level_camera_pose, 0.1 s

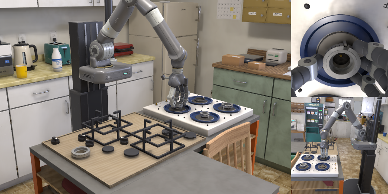R 177 564 1708, 1 100 1, 59 -2 80, 58, tips 0 -38 175, 30 30 177, 0 43 178, -30 31 177. Base. Camera 645, 0 30 96, 100 0 0
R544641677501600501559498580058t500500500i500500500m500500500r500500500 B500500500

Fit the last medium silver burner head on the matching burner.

R544642677501600501559498580043t500518496i500494498m500482497r500492498
